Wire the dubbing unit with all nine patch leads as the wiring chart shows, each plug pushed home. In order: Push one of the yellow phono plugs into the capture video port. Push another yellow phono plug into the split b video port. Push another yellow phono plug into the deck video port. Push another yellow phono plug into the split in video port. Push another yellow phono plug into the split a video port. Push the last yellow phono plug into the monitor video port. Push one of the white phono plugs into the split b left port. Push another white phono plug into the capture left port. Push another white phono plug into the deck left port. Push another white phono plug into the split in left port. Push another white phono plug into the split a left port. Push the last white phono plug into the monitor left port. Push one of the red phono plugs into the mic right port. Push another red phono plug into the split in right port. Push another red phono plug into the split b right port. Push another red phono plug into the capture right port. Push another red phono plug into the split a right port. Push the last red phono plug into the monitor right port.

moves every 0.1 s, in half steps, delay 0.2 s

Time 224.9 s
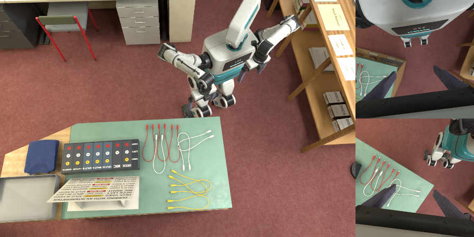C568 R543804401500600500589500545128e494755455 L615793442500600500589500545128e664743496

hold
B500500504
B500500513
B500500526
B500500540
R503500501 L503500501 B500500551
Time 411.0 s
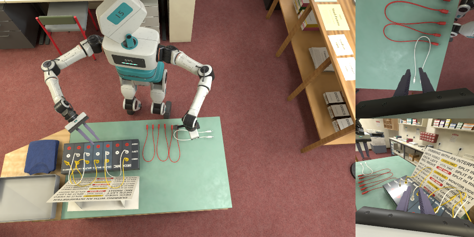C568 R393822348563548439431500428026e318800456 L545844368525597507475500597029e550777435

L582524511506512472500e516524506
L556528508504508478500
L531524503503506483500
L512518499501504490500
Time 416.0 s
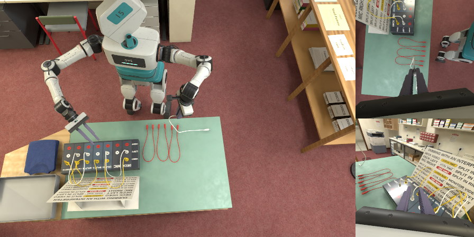C568 R393822348564548440431500427027e318800456 L504782377475597492472500596010e544760440

R534496537501484502500 L428414507491496530500
R549494552500478500506 L428412507489496531500e481476508
R557496561500474500500e498502501 L428410504489494531500e482476509
R562496565500472500504e502500499 L429408501489494531500e480478506
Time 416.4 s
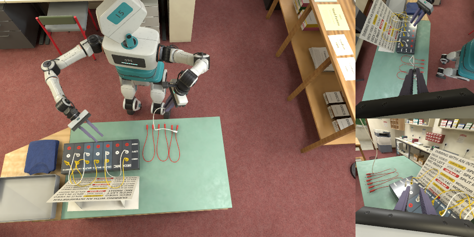C568 R402822357571549449441500419038e317800456 L487763379454587484468500595010e539754441

R563496566500470500500 L434410498488494532500
R561498567502470499500 L437414496488494532500
R561496567500470500500 L445424496488496529500
R561498567500472500500 L452438496489496524500
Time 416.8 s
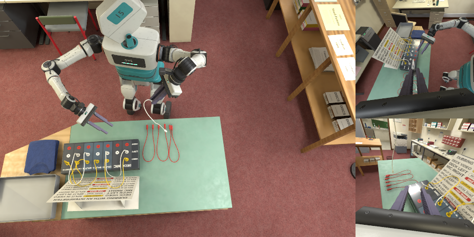C568 R414821370579549464458500409042e318801455 L474745379438575476464500593010e535750442

R561498567500472500500 L458454499492496520500
R559500567500470500503 L466468499493496519500
R558500565500472500500 L471474495492496517500
R555500562501474502500 L474476493492498517500
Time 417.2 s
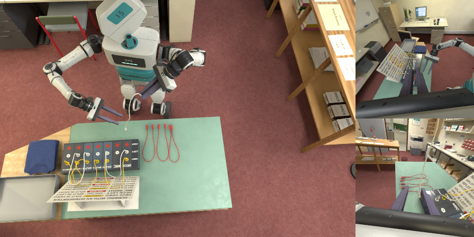C568 R428821385585549482479499402042e321803452 L465734378428562470461500592010e535749443

R543500551503478501500e520494480 L477478494494498516500
R534500537500484500500e516498487 L479480494493498514500
R521500524500490500500e509500492 L486486497
R512500514500494500500
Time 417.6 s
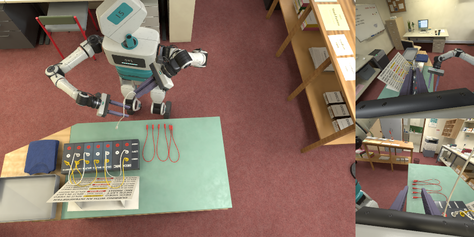C568 R438821397587550496496500400045e324802448 L459729377422551465459500591010e537752443

hold
L502502499501500502500
hold
hold
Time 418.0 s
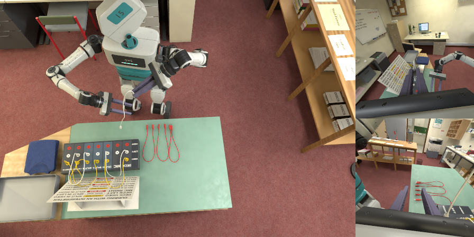C568 R440821398587550498498500400045e325802447 L459729377421550465459500591010e538751443

hold
hold
R500500500
hold
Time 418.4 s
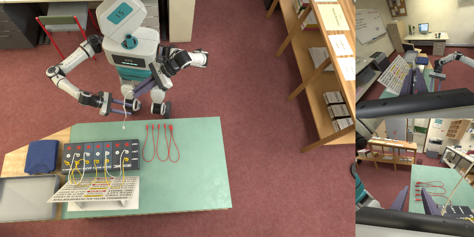C568 R439821398587550498498500400045e325802447 L459729377421550465459500591010e538752443

hold
hold
hold
hold
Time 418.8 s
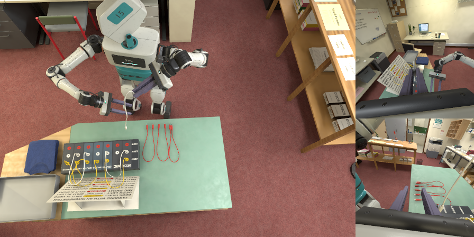C568 R439821398587550498498500400045e325802447 L459729377421550465459500591010e538752443

hold
hold
hold
hold
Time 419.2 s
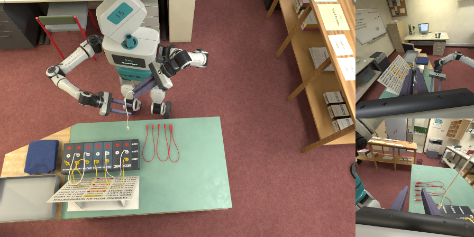C568 R439821398587550498498500400045e325802447 L459729377421550465459500591010e538752443

hold
hold
hold
hold
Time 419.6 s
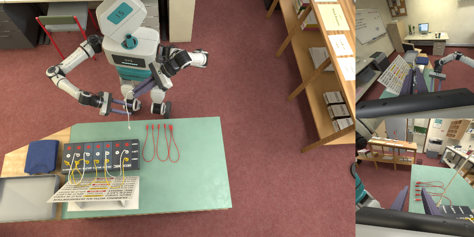C568 R439821398587550498498500400045e325802447 L459729377421550465459500591010e538752443

hold
hold
hold
hold
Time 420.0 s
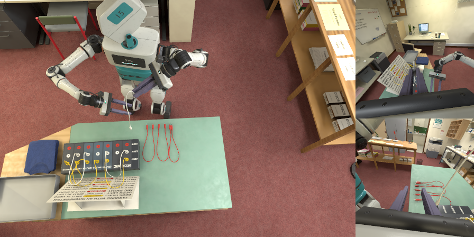C568 R439821398587550498498500400045e325802447 L459729377421550465459500591010e538752443

hold
hold
hold
hold
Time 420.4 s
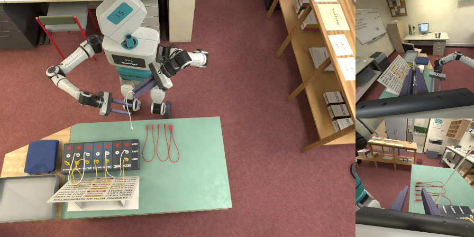C568 R439821398587550498498500400045e325802447 L459729377421550465459500591010e538752443

hold
hold
hold
hold
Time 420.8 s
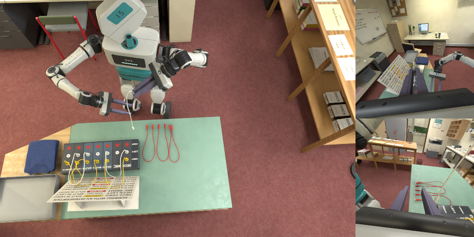C568 R439821398587550498498500400045e325802447 L459729377421550465459500591010e538752443

hold
hold
hold
hold
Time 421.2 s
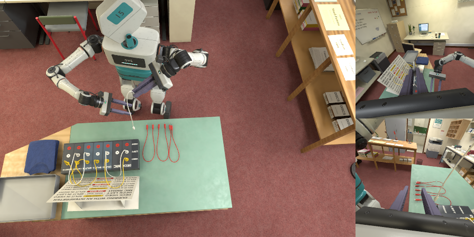C568 R439821398587550498498500400045e325802447 L459729377421550465459500591010e538752443

hold
hold
hold
hold
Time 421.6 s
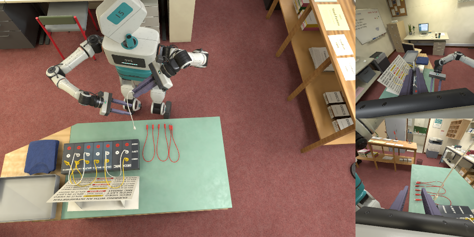C568 R439821398587550498498500400045e325802447 L459729377421550465459500591010e538752443

hold
hold
hold
hold
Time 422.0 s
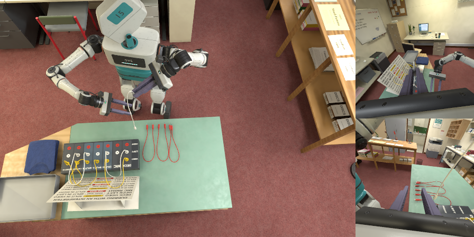C568 R439821398587550498498500400045e325802447 L459729377421550465459500591010e538752443

hold
hold
hold
hold
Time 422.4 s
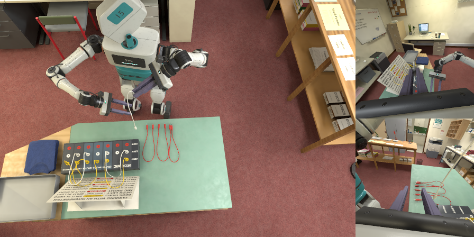C568 R439821398587550498498500400045e325802447 L459729377421550465459500591010e538752443

hold
hold
hold
hold
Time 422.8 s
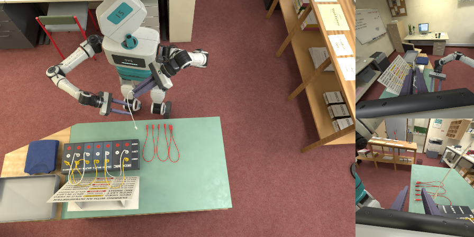C568 R439821398587550498498500400045e325802447 L459729377421550465459500591010e538752443

hold
hold
hold
hold
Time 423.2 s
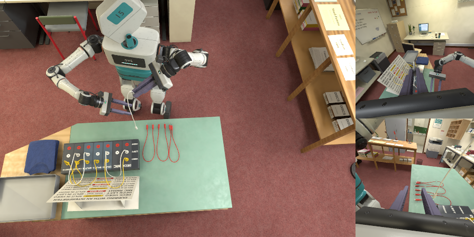C568 R439821398587550498498500400045e325802447 L459729377421550465459500591010e538752443

hold
R498504487
R497508471
R496514447
